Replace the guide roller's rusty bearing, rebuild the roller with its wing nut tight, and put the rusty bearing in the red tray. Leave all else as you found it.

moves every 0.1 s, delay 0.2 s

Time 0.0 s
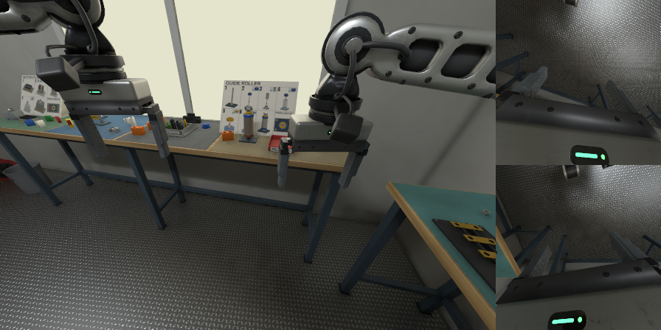C533 R532552313500600500400500499110e598508285 L445539318500600500400500499110e395497267 E500532

hold
B503500500
B509500500
B518500500
B528500500
B537500500
B544500500
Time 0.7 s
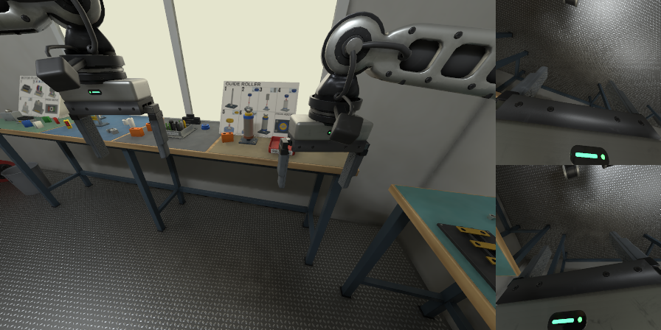C533 R532552313500600500400500499110e598508284 L445539319500600500400500499110e395497266 E500532

B551500500
B557500500
B562500500
B565500500
B567500500
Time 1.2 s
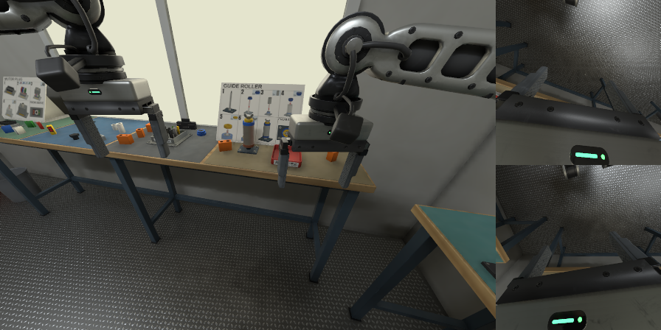C533 R532552313500600500400500499110e598508282 L445539318500600500400500499110e395497264 E500532

B568500500
B568500500
B567500500
B564500500
B560500500
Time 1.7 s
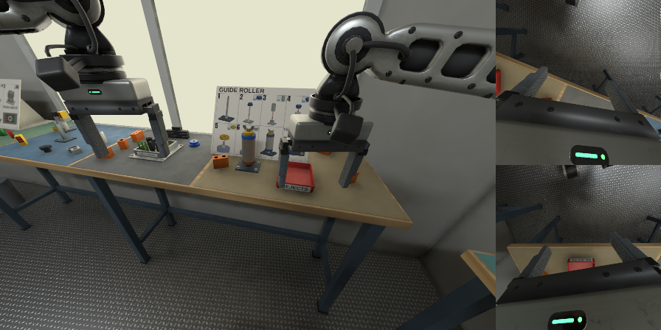C533 R532552313500600500400500499110e598508282 L445539318500600500400500499110e396497264 E500532

B555500500
B549500500
B542500500
B534500500
B525500500
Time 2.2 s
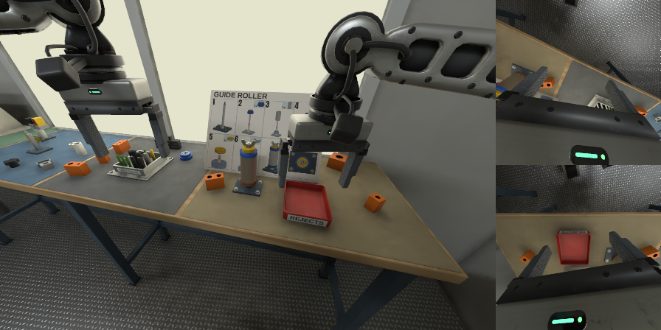C533 R532552313500600500400500499110e598508283 L445539318500600500400500499110e396497265 E500532

B516500500
B508500500
hold
hold
hold
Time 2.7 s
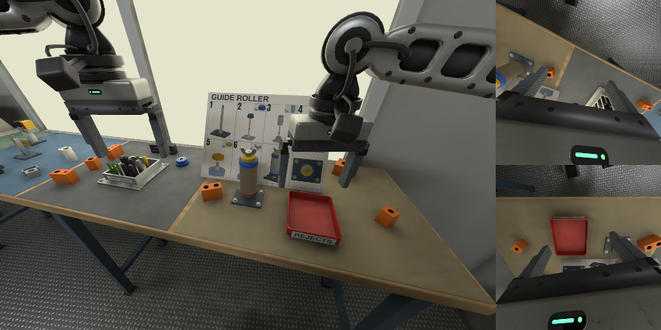C533 R532552313500600500400500499110e598508285 L445539318500600500400500499110e395497267 E500532

hold
R501503501498508503470 L510501504500492500460
R502505501496517507500 L521502509500483500460
R504507502494523510500 L529503513500477500460
R503508502494526511500 L533504515500473500473
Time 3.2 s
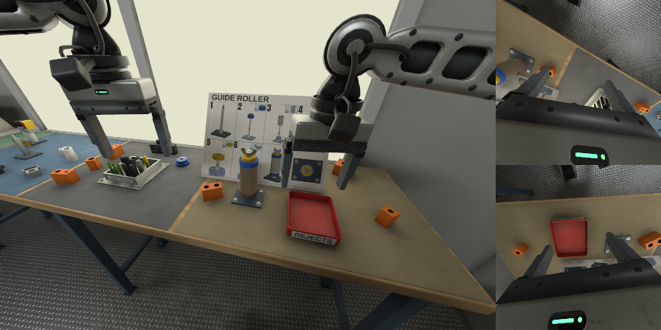C533 R532553313497600498400497508084e598509285 L448539320501600500400501490087e397496268 E500532

R503508503494527511500 L535504515500471500500e533487516
R503508503493527512500 L536504516500471500500
R504507503493528512500 L536503516501471500500
R504507504494528511500e518509484 L536504515501471500500
R503508504494527511500e517508483 L536503515500470500500
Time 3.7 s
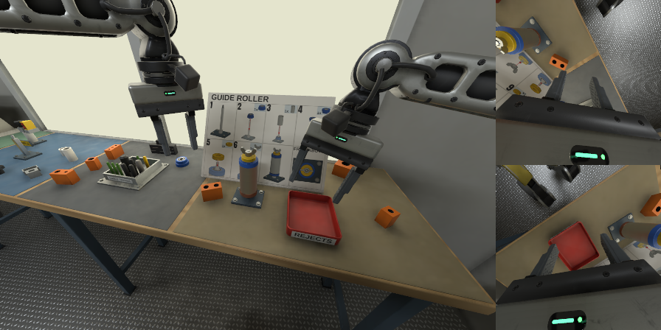C533 R534557314473596493419481555080e607516281 L467541328500600500418500442045e413490278 E500532

R503507505494527512500 L535503516500470500500
R504507505493527512500 L536504516501471500500
R504507505493527511500 L536504515501471500500
R504507505494527511500 L535504516500471500500
R505507506494528511500 L534504515500472500500e542507507
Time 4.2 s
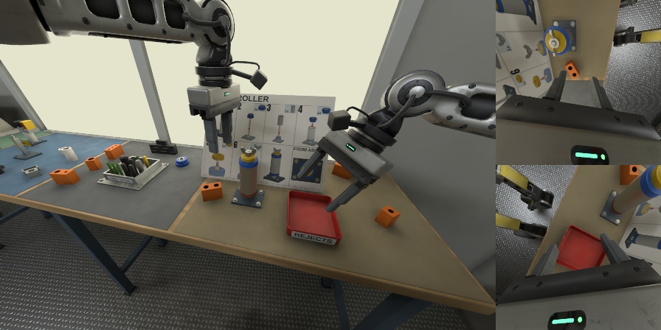C533 R535561317452587501463478590080e617522271 L486543337500600500462500408045e433489285 E500532

R505507506493528512500 L530503512501476500500
R505507506493527512500 L523502509501482500500
R505507506494527511500 L512501506501490499500
R506507507494527511500
R506506506494523510500 L499500500500500500500
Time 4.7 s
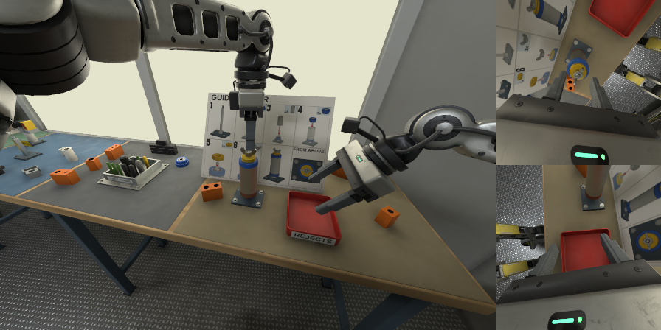C533 R538565320439577520518488598080e624528261 L502545344499600500505500400045e454494289 E500532

R505505504495518508500
R502503502498511504500 L500500500500500500500
hold
hold
hold
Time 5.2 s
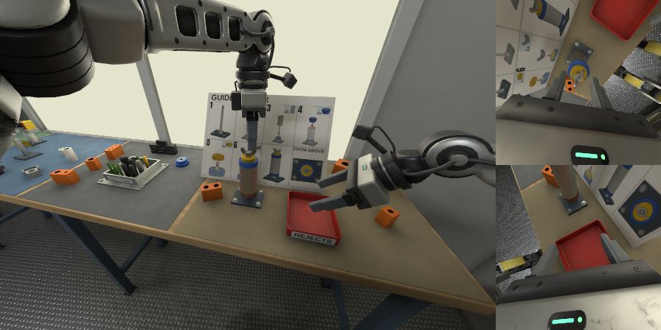C533 R540568322438570535550500587080e627531254 L502545344500600500506500400045e455494290 E500532

L497507499
L494513498500499500500
L495515499
L498514500
R501500500 L500509500
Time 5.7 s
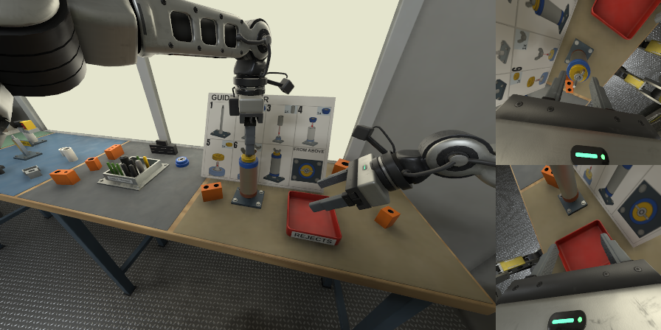C533 R540568322438571535549500587080e627531254 L501549343500600500507500400045e453494290 E500532

hold
hold
L500500500500500500460
L500500500500500500460
L500500500500500500460
L500500501500500500483
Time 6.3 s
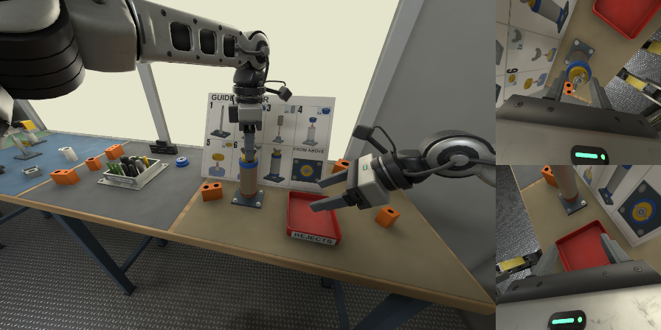C533 R540568322438571535549500587080e627531254 L500552343500600500507500400045e451495291 E500532

L500500501500496500500
L500500501500477500500
L500500501501456500500
L500500501501446500500e501498498
L500500501501444500500e499501501
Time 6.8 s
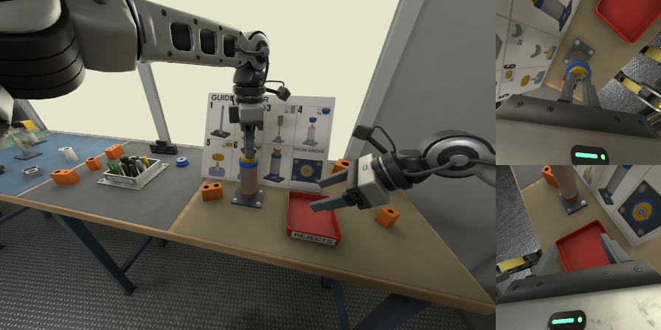C533 R540568322438571535549500587080e627531254 L500552343500600500521500402016e452495290 E500532

L500500501500444500500
L500500501500448500540e500500500
L500500501501467501540
L499500500500488500527
hold
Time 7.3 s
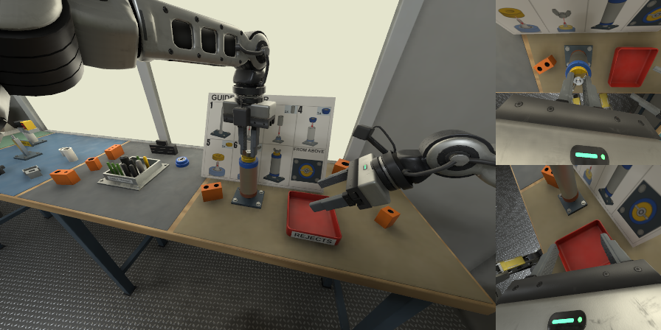C533 R540568322438571535549500587080e627531254 L500552344500600500594500466033e452494290 E500532

L501500499
L507500494
L512499487500501501500
L512499478500506501500
L511499475500510500500
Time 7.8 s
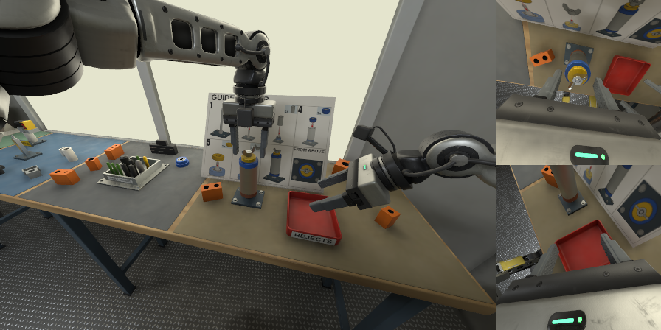C533 R540568322438571535549500587080e627531254 L502552343500600500597500476060e453494290 E500532

L516499484500512499500
L522500497500512500500
L522500512500512500500
L516500523500512500500
L502500525500513499500
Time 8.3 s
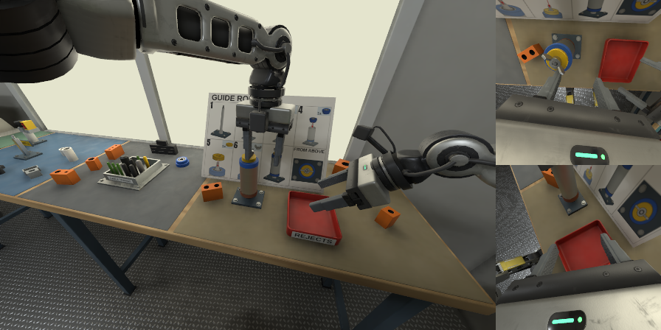C533 R540568322439571535549500587080e627531254 L510551335499600500592501460060e455492288 E500532

L489501520500513500500
L478500508500512500500
L474500497500511500500
L482499494500507500500
hold
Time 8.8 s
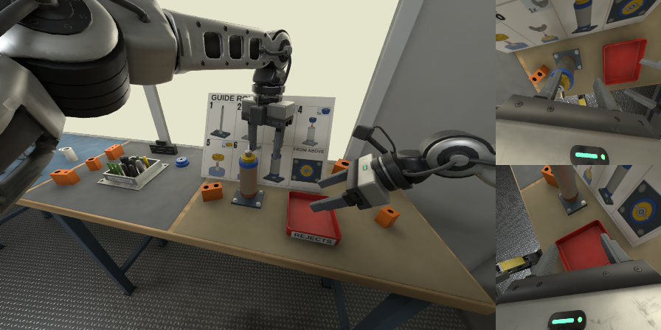C533 R540568322438571535549500587080e627531254 L509551344500600500580500440059e459499292 E500532

L499500499
hold
hold
hold
L491500487500505500500
L484500475500510500500
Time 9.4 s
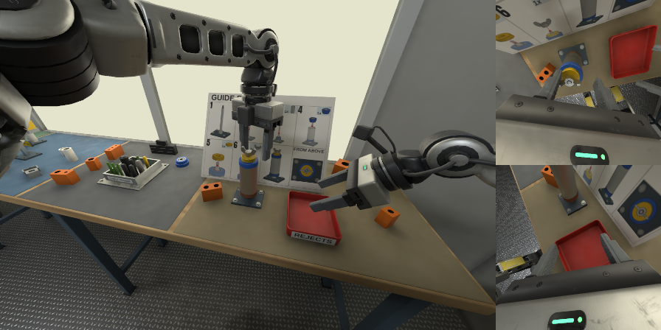C533 R540568322438571535549500587080e627531254 L504551342500600500576500435060e454496291 E500532

R499499500 L490499472500512500500
L505499477500512500500
L519500487499512500500
L526500499499512500500
L524500512500512500500
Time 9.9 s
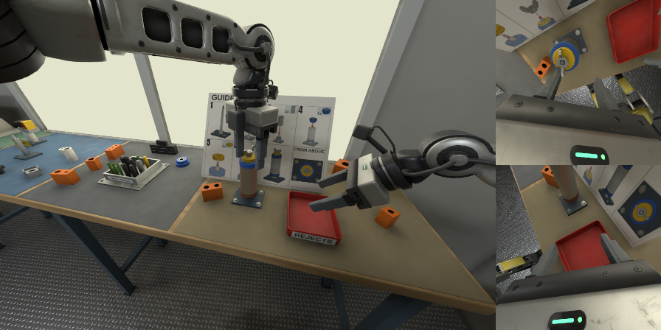C533 R540568322438571535549500587080e627531254 L502551332500600500564501423060e445491288 E500532

L516500520500512500500
L501500522500513500500
L486500520500513499500
L473500511500512499500e480498501
L466500500501511500500
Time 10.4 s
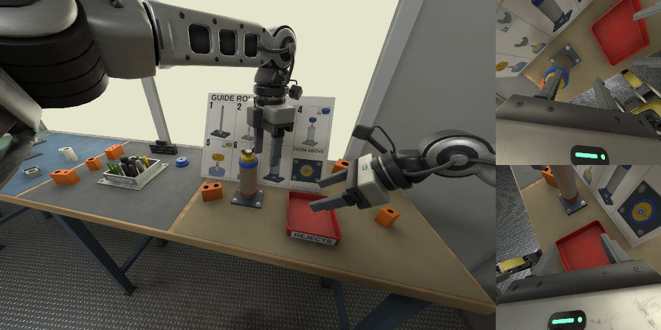C533 R540568322438571535549500587080e627531254 L510551338499600499544500410060e455497292 E500532

L469499487501512500500
L477499478500512500500
L493500476499512501500
L508500479499512501500
L521500487500512500500
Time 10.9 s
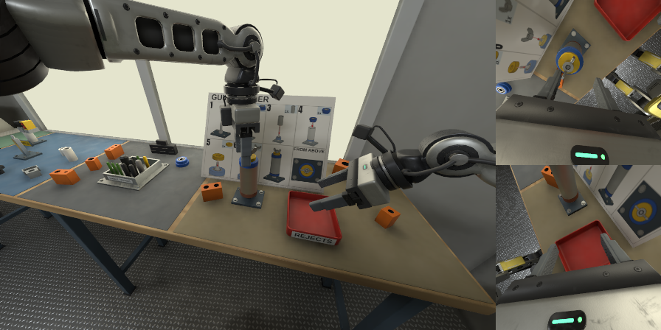C533 R540567322438571535549500587080e627531254 L496551335500600500522500403060e440494290 E500532

L527500497500512500500
L524500509499512500500
L515500519500512500500
L498500523500512499500
L483500522500512499500
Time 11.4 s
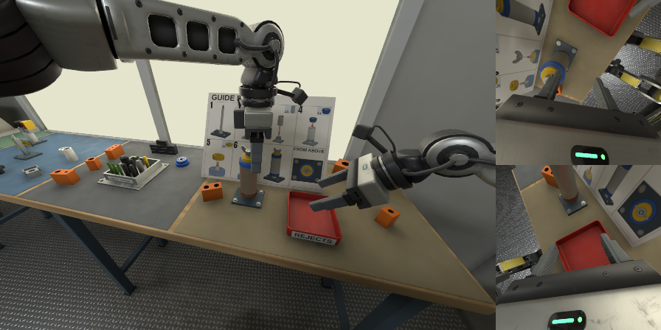C533 R540567322438571535549500587080e627531254 L505551331499600500500500400060e446495291 E500532

L471500516500512500500
L466500506500512500500
L470500493501512500500e469493494
Re500495499 L480499483501512500500
L496499478500511501500
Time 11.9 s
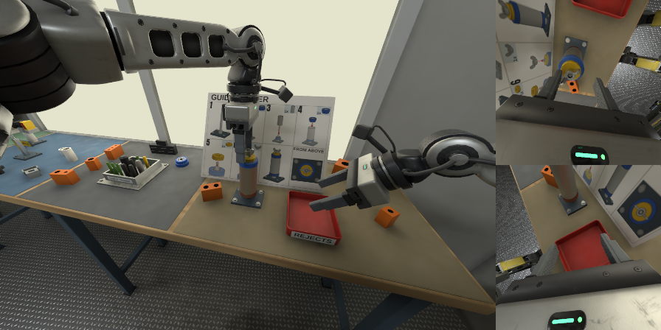C533 R540567322438571535549500587080e627531254 L496551340500600500476500403060e441499293 E500532

L510499478499511501500
L522499485499512500500
L527500495500513500500
L522500509500513500500
L511500521500512500500
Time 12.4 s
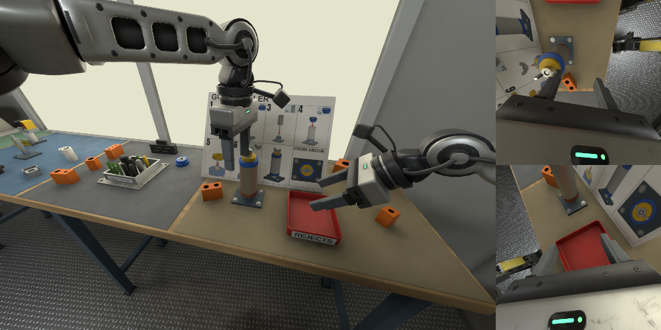C533 R540567322439571535549500587080e627529254 L496550331500600500456500410060e436496290 E500532

L497500527500512499500
L484500528500512500500
L474500519500512500500
L475500509500511500500
L501500503
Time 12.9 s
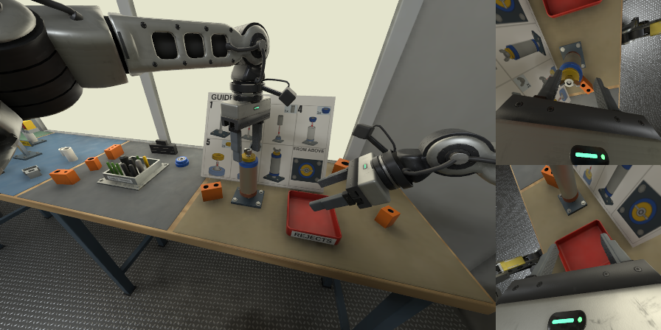C533 R540567322438571535549500587080e627529254 L498550340500600500435500424060e443501294 E500532

L527501503e528501502
L526501501
hold
L500500500
L500500500500501500460
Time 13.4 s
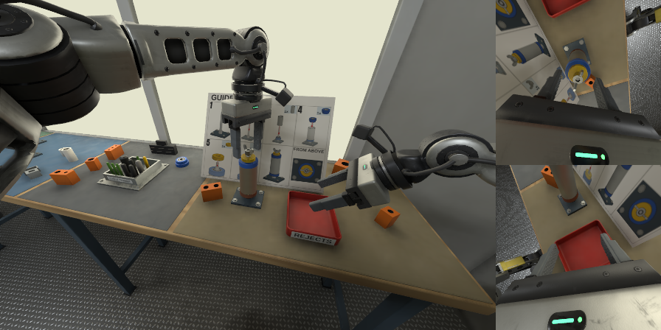C533 R540568322438571535549500587080e627529254 L500551343500600500428499430060e447502295 E500532

L501500500500501500460
L500500500500500500460
L500500500500500500472
hold
hold
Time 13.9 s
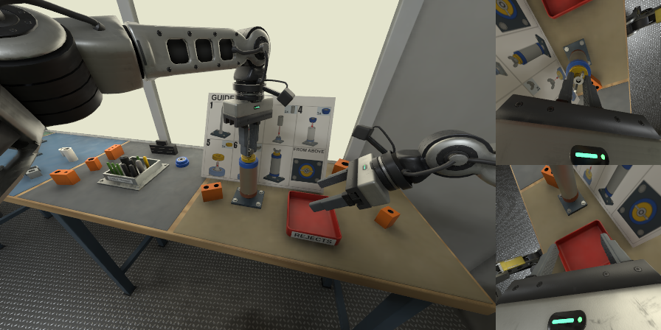C533 R540568322438571535549500587080e627529254 L500550343500600500428500431019e448502295 E500532

L500500500500496500500
L500500500501477500500
L500500500501456500500
L500500501500446500500
L500500501500445500500
